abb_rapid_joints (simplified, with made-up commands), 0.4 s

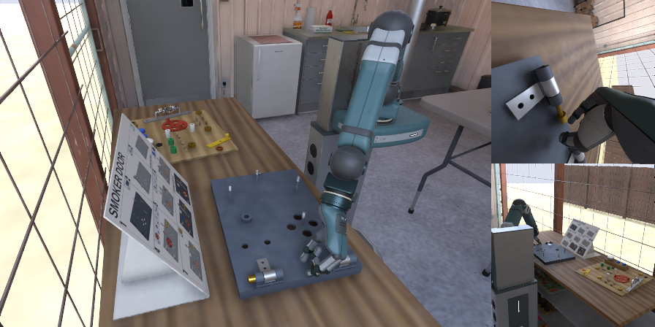R joints 46 44 92 1 -54, 515 -496 48, -15 -55 -82, 99 -9 -12, 9, tips 16 29 125, 16 64 126, 6 43 74. Torso joints 630. Base. Camera 888 -766 581, -80 26 -53, 30 95 1
MoveAbsJ [45.9,44.2,91.7,0.9,-54.1], v10, fine, tool0;
g_MoveTo 9.3;
Set_thumb [15.5,29.4,124.6];
Set_index [15.7,64.0,125.6];
Set_middle [5.9,43.4,74.1];
Set_torso [630.5];
Set_base [0.0,0.0,0.0];

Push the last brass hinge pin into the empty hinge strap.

MoveAbsJ [46.8,43.1,94.0,-0.3,-54.2], v40, fine, tool0;
g_MoveTo 8.7;
Set_thumb [15.4,29.5,124.6];
Set_index [16.0,63.7,125.6];
Set_middle [5.8,43.5,74.3];
